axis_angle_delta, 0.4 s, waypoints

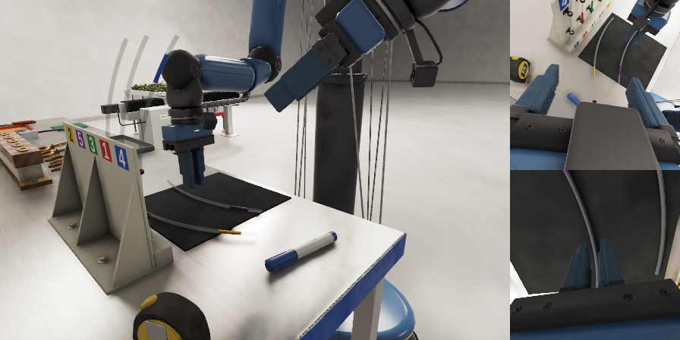R 454 -365 898, 6 4 -100, 84 -54 3, 16. L 628 -159 1094, -16 -75 -64, -98 21 0, 94. Base. Camera 1044 -149 1133, -93 -13 -33, -13 99 -3

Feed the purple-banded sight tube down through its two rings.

right position: -0.2 0.3 -3.3; rotation: -0.49 0.78 0.38 4.1
left position: 0.0 0.0 0.0
base: 0.0 0.0 0.0
